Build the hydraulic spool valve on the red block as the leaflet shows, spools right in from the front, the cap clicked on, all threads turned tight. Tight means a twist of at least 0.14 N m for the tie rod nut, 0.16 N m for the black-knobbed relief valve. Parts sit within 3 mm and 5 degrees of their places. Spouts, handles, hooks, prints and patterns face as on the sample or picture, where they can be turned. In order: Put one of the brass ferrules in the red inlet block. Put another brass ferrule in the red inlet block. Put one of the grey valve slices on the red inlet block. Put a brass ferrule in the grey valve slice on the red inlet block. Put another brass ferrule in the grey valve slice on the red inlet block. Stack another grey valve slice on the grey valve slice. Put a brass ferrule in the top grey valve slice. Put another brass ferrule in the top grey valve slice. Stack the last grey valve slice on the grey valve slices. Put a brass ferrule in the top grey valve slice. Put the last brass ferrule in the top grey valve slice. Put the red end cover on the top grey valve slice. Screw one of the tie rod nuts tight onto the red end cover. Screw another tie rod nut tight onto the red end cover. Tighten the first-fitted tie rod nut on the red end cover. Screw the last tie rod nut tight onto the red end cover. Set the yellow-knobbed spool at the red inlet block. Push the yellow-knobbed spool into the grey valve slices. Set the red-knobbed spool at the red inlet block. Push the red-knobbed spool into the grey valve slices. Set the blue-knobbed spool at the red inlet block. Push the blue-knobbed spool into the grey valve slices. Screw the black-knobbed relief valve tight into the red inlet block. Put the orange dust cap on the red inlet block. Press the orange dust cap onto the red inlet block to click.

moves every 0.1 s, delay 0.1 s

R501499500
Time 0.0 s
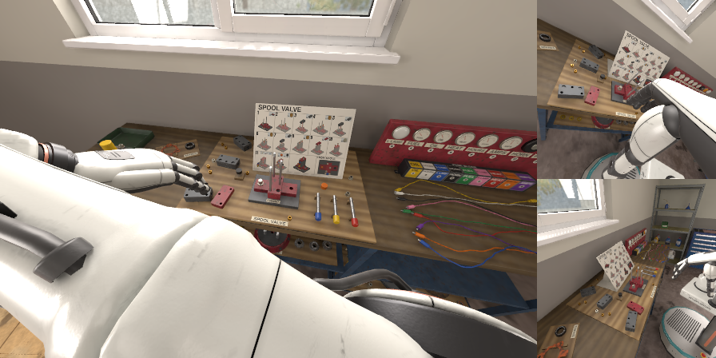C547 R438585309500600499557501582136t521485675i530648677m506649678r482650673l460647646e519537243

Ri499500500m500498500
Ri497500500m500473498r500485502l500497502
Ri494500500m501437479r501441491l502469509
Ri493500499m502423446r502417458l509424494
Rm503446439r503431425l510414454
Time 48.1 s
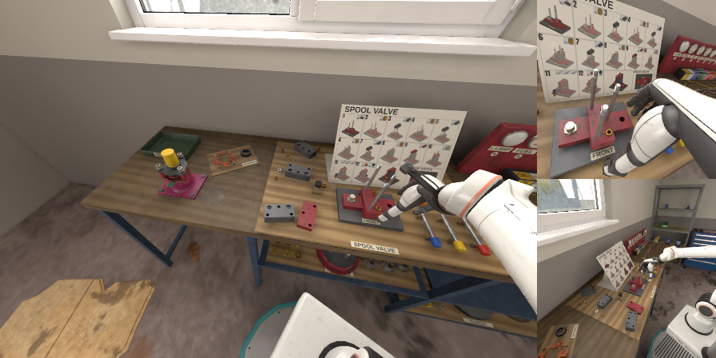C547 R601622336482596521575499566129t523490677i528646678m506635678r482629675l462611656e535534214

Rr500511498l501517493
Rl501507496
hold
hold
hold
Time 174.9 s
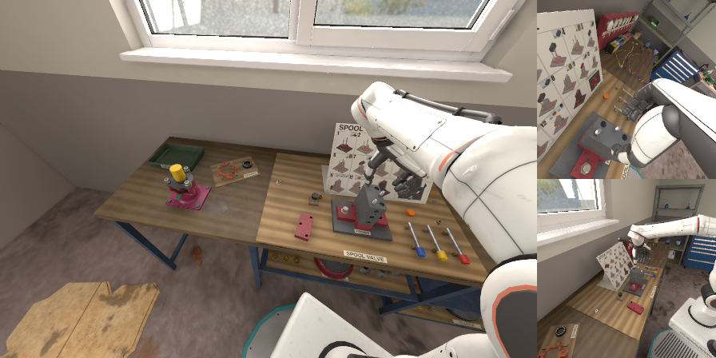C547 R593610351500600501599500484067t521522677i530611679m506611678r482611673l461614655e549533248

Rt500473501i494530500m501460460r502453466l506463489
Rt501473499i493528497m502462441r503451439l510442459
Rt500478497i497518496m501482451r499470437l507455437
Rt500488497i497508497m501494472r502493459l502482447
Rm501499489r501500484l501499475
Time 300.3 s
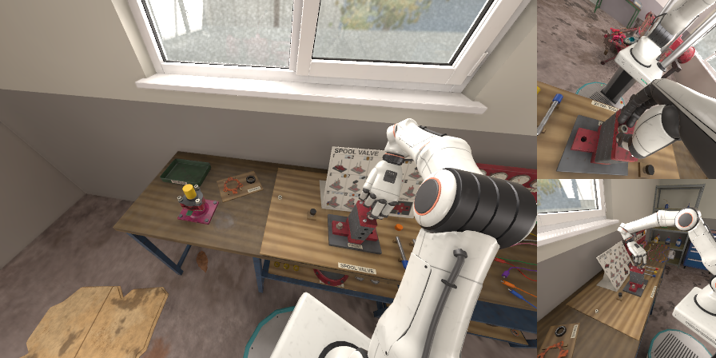C547 R601648348500600500455500411021t521546676i534587678m508589678r486558587l469557579e572556289

R501498500t500511497i499494498m500496498r500500503l501499502
Rt501521494i499488497m500491497r500500496l501501497
R500498499t502528490i498485496m499487495
Rr500500496l501501496
Rt501515495i499494498m500493497r500501496l501501497
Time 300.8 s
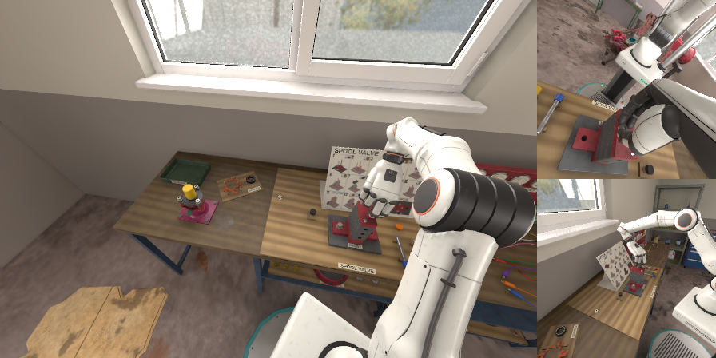C547 R601647349500600500455500411007t523555674i533582676m509584676r486557589l470556581e572557289

Rt499503499i500498499m500496498r500500497l500500498
R499499498t499500500i500501500m500499499r500499500l500500501
R499496498t500498500i500501500m500501500r500500503
R499496499t500498500i500502500m500502500
Rt500495501i500504501m500503501r500500502l500500502
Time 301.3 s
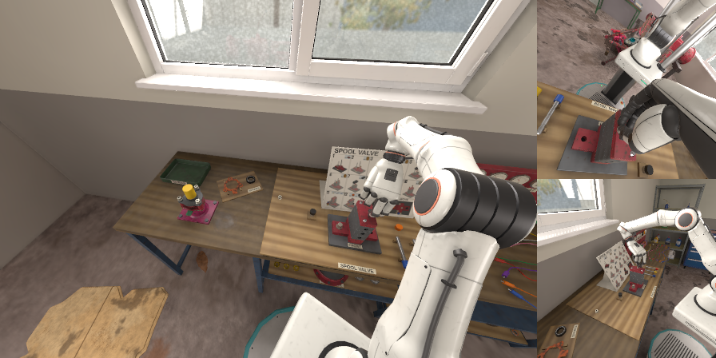C547 R601646348500600500455500411000t524561672i533579675m508583675r486557588l470557579e572556288

Rt499490503i501506502m500503502r500500503l500500502
Rt498489504i501506502r500500503l500500502
Rt498489503i501505501m500503501r500500503l500500502
Rt499491502i500505501m500504501r500500502
Ri500504501r500500502l501499502
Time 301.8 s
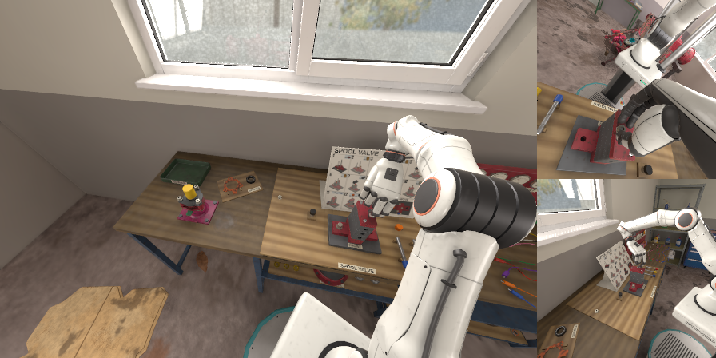C547 R601646349500600500455500411017t522549676i534587677m509587677r486557592l469557582e572556289

Rt500496500
hold
Rt500499500
hold
hold
R500500498500492500500t500505500i500496500m500496500
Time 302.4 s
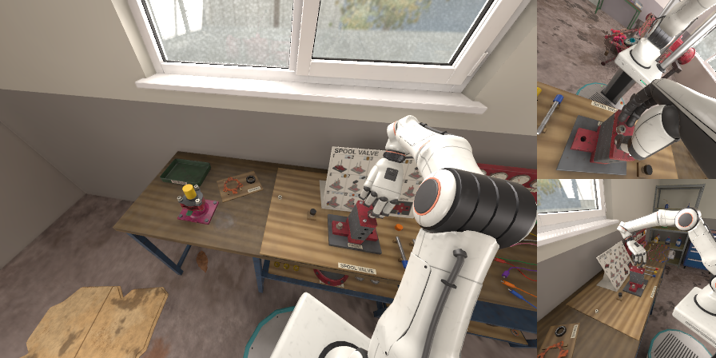C547 R601645349500600500455500411027t521542677i534590678m509590678r486557594l470556584e572556289

R500501498500484500500t500504499i500497499m500498499r500500499
R499501499500481500500t501514497i499492498m500493498r500501497l500500498
R499501499500481500500t500501500i500498500m500499500r499500500l500500501
R500502499500481500500t501509498i499495499m500495499r500500498l500500499
R500502499500481499500t499495502i501502501m500501501r500500502l500500502
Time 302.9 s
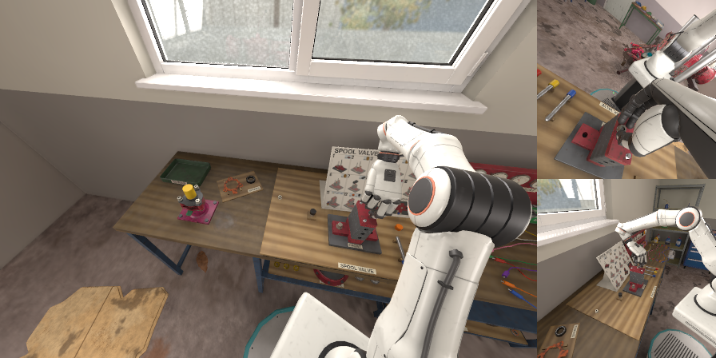C547 R601646349500600500480500402011t522552675i533584677m509585677r486557592l470556583e568555288

R500501499500481499500
R499501499500483500500t499494502i501500501
R500501498500490500500t500497500i500495500l501500500
R500500497500499499500t500499500
R501500497500510499500i500494500
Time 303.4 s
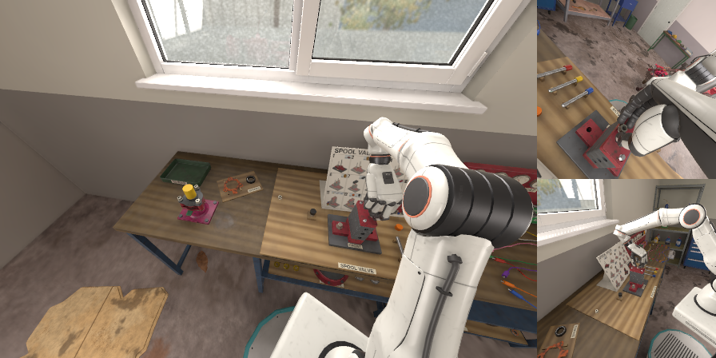C547 R600647349500600500511500401017t521547677i534583678m509586678r486557594l469556585e564552286

R501500498500519500500i500495500
R501501498500523501500i500494500
R500501498500525501500t501506499i499497499m500498499
R500502498500524500500t503518495i498492497m500492497r500500497l500500497
R500502498500522500500t504528490i496487494m500487494r500500496l501500496
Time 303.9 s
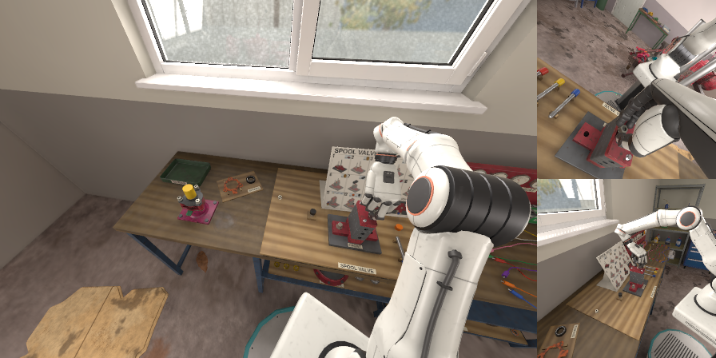C547 R601648348501600500479500402013t520547677i534577679m509586678r486557594l470556585e569555289

R498501498500514501500t504528489i496485494m499486494r500500496
Rr500500496l501501496
Rt500524491i498493497m499485494r500500496
Ri499496498r500500496l501501497
Rt499517494i499497499m500488495l500500498
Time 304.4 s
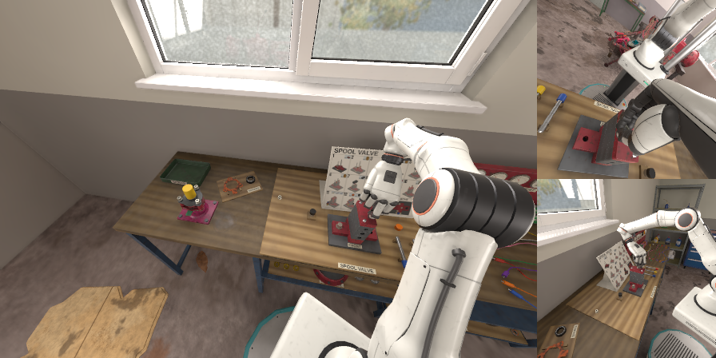C547 R601648348501600499459500409000t524555675i532568675m508584677r486557588l470557579e571556289

Rt500506498i500499499m500496498r500500501l500500501
Rt500499500i500500499m500501500r500500502
Rt500499500i500501500
Rt500499499i500502500m500502500r500500501
Rt499498499i500503500m500503500
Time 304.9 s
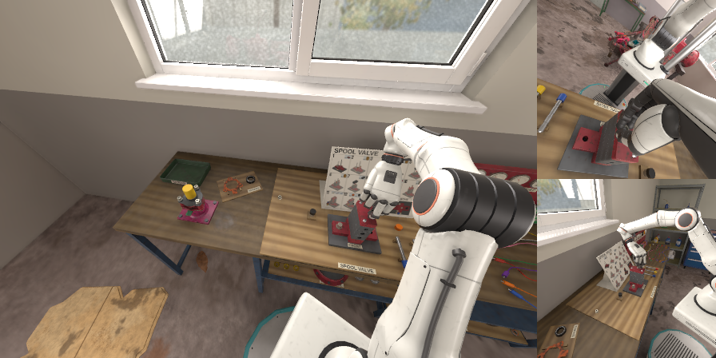C547 R601648348500600500459500409002t525553675i532569675m508584677r486557588l470557579e571556289

Rt499494500i501509501m500507500r500500501l500499501
Rt498490501i501517502m500509501r500500503l500500502
Rt498492502i502522503m501510502l500499503
Rt497493502i500521503m501508502r499500503
Rt497495502i500507502m501506502r499500503l500500503
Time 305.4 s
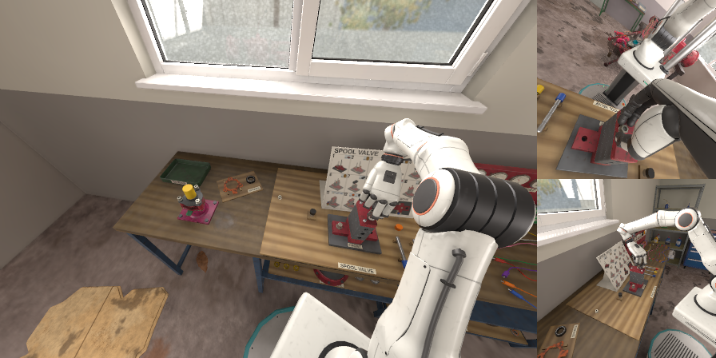C547 R601648348500600500458500409023t523545675i533586677m508593677r487557590l470556581e571556289

Rt498498501i500499501m501498501l501500503
Ri500496500m500496500
Rt500501500m500494500r500500501
Rt501506499i500497499m500498499r500500499l500500499
R500501498500499500500t501514497i499494499m500496498r500501496l500500497
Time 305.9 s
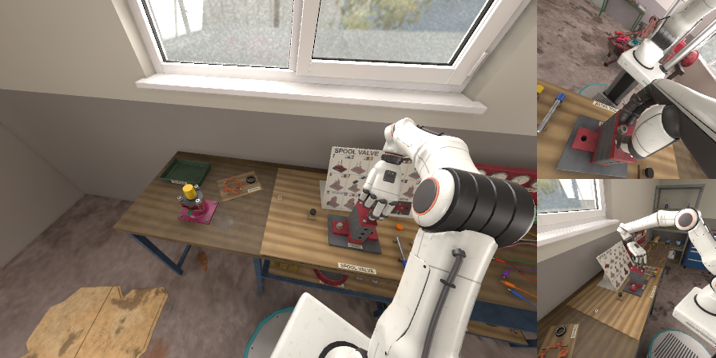C547 R601648348500600500458500409028t521542677i533591678m509592678r486557594l470556585e572556289

R500501498500493500500t503527492i499488497m499491496r500500496l501500496
R500500499500486500500t504535486i498483494m499485493r500500496l501501496
R498499499500483500500t503531487r500500496l501501496
R498498498500482500500t502526490i498490497m500491497r500501496
R497498497499482500500t496515494i499496499m500492497r500501496l501501497
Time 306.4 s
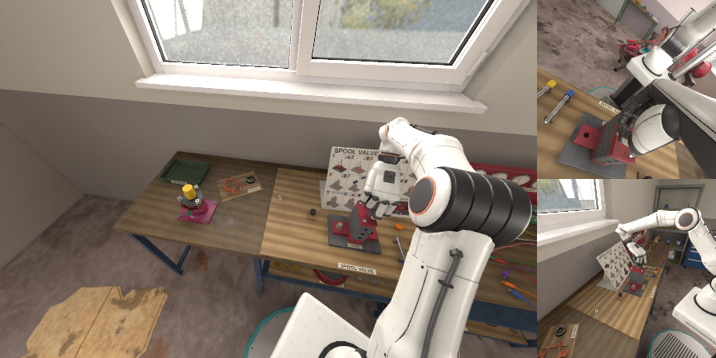C547 R601648348500600500474500403002t527559673i533579675m508585675r486557588l470556579e569555288

R498500498499482500500t496511496m500494498r500501496l500501497
R498501499499483500500t495507498i500499500m500497499r500501496l500501497
R498501499499484500500t494500500i500502501m501500500r500501496l500501497
R499501498500490500500t493496501i500503501m501502501l500501497
R499501498t493498500i500501500m501501500r499502498
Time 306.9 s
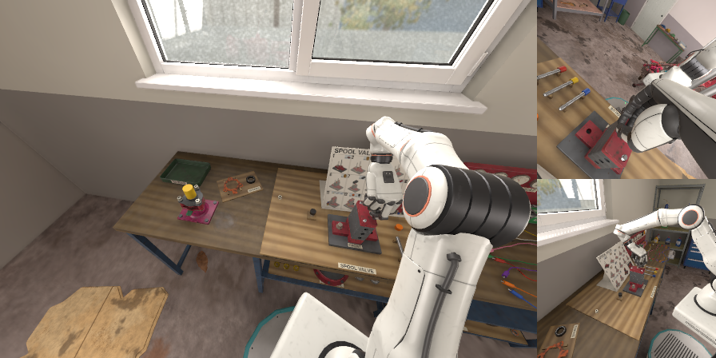C547 R601647349501600500505500400000t530563672i533580676m508584675r486558582l469558574e565553287

R498501497500499501500t495510496i499495498m500495498r499502500l501500500
R497502497500501501500t497514494i499492497m499492497l501500501
R497502497500510500500t497512495i499494498m499494497
R498503497499520500500t497513495m500494498
R498504497499525501500t497514494
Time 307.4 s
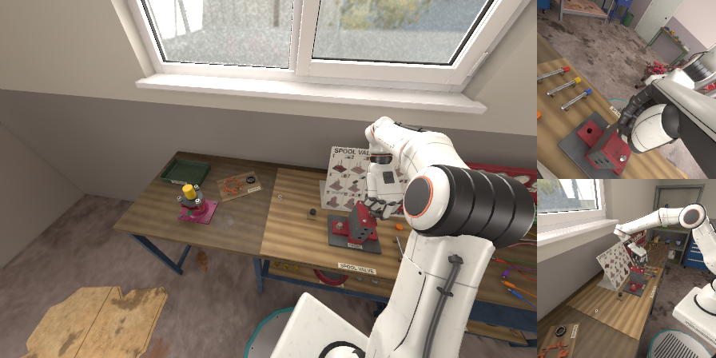C547 R601647349501600501503501400000t528562672i532578675m508584675r486560581l469559574e565552287

R498504497500524502500i499495498m500493497
R498504497500515501500t498515493
R498504497500506501500t498516493i499494498m500493497
Rt499517493
Rt499518492m500492496
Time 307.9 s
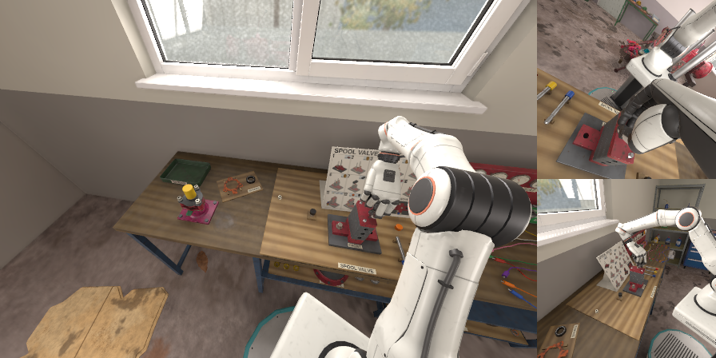C547 R601647349501600500471500404000t526562672i532578675m509584675r486560581l469559574e569555289

Rm499492496
R497502497t498509496i500498499m499495498r500499502l501499502
R497500497t496493502i501506502m500502501r500498506l500500504
Rt495482505i501512503m501507503r501495507l502496507
Rt495479505i501512503m501509503r500498509l501498508
Rt495479504i501507501m500505502
R500500499t498491501r500501504l500500503
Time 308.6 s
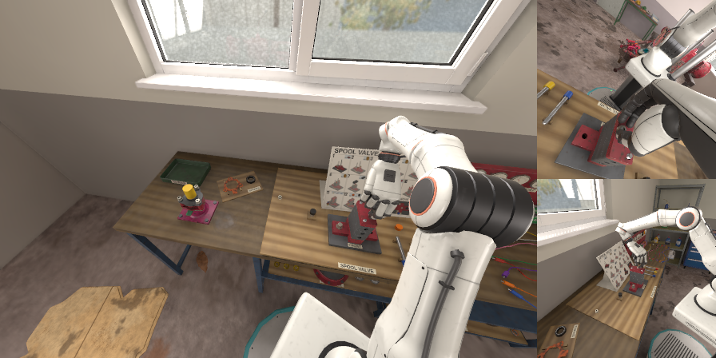C547 R600647348500600500471500404020t522547676i533589678m509589677r486556590l470555581e569555288

Rt500499500l500500502
Rt501503500r500500501
hold
hold
R500500499499494500500t500506500i500496501m500495500
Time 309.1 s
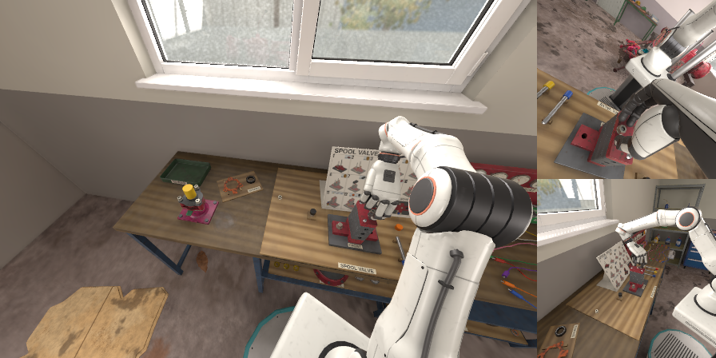C547 R600647348500600500471500404028t521541677i534591678m509591678r486557594l470556585e569555289

R500500499499487500500i500496501
R500500499498484500500t500502500i500499500m500499500
R500500499498484500500t500501499i500498499m500499499
R500501500498485500500
R500500500498484500500t500501500m500499500
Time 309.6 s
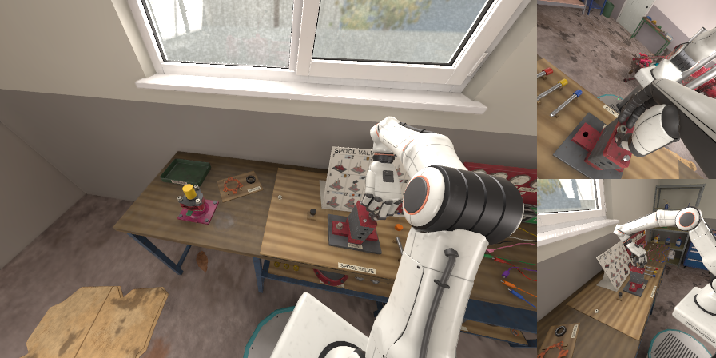C547 R600647348500600497492497400021t521546677i534588678m509587678r486557594l470556585e567555289

R500500499498485500500
R499501499499487500500
R500501499499492500500
hold
hold
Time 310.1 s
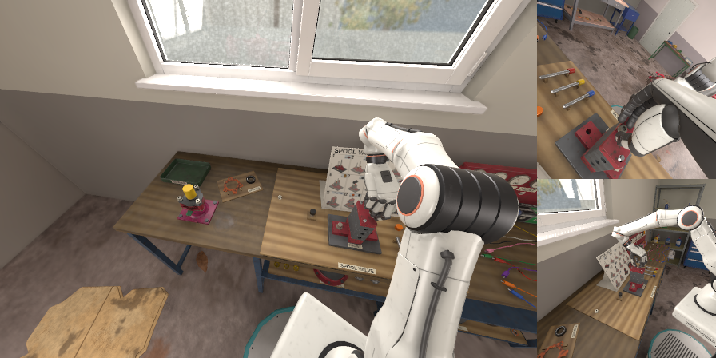C547 R601647349501600495517495402017t522548676i534587678m509586678r486557594l470556585e563554289

Rt499501500i500498500m500497500
Rt499504500i500496500m500495500
R500501498500500500500i500496500m500495500
Rt499504500i500495500m500500499
Rt499501500i500495500
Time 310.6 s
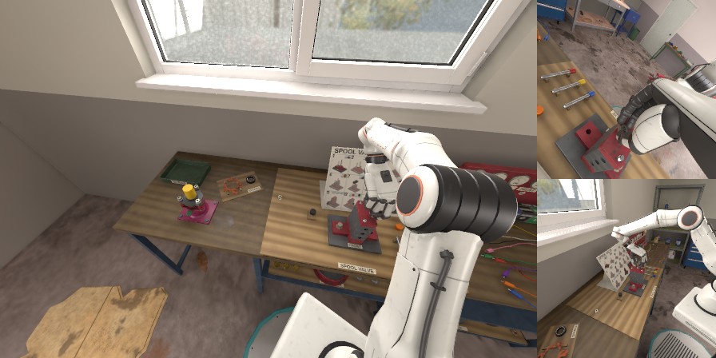C547 R601647349501600495518495402011t522551677i534583678m509584679r486557594l470556585e563554289

Rt499499500i500495500
Ri499495500
Rt500507498i499497499m500497499l500500499
Rt502522493i497492496m500490496r500501496l500500497
Rt504535486i496485493m499484493r500500496l501500496
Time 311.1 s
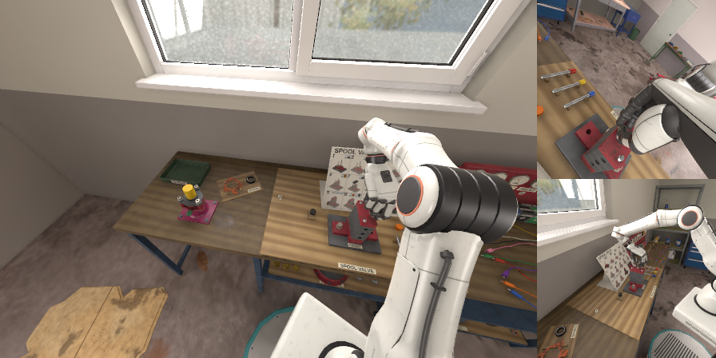C547 R601647349501600495518495402008t522552676i534578678m509585677r486557594l469556584e563554289

R500501498500502500500t504538483i496483492m499483492r500500496l501501496
R500501497500507500500m499483492r500500496l501501496
R500501497500513500500i497483493r500500496
R500502497500516500500r500501496l501501497
R500502496500516500500r500501496l500501497
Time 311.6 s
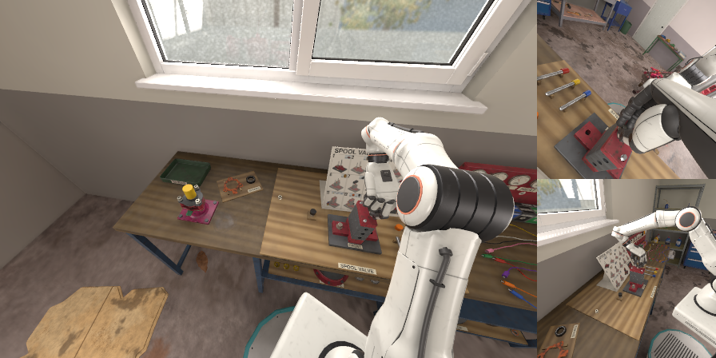C547 R601648349501600495506495400003t521555676i534576677m508583677r486557587l470557578e565555290

R501502496500516500500
R500502496500515500500t506535484r499501496l500501497
R500502496500510500500
Rt509536484r499501497l500501497
hold
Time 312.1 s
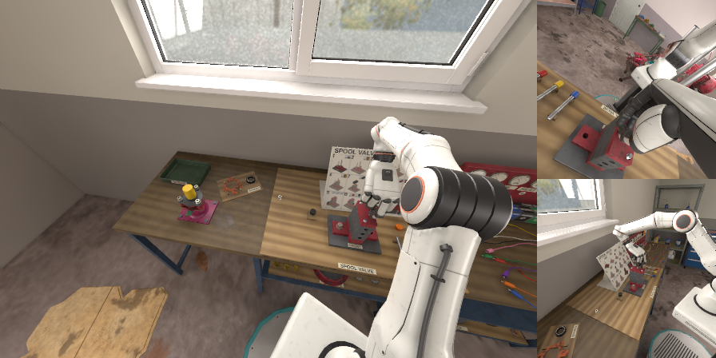C547 R601648349500600495483495402002t518555675i534574677m508583677r486559581l469559574e568558291

Rr500502498
R500502497500502501500
R500502496500507501500
R500502496500511500500
R499502496500509500500
Rt512536484m500483492r500501500
